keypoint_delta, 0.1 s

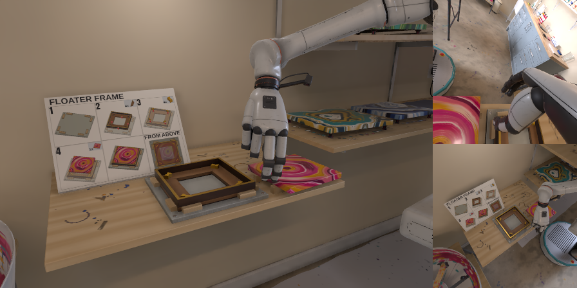R 130 295 748, -9 99 14, -7 13 -99, 73, tips 21 22 177, 34 116 178, 9 117 178, -14 57 94, -30 56 85. Base. Camera 1240, -1 30 95, 100 2 0

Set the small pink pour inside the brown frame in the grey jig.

R528501498486488508504502531t500501500i500495500m500490500r500501500l500500500 B500500500
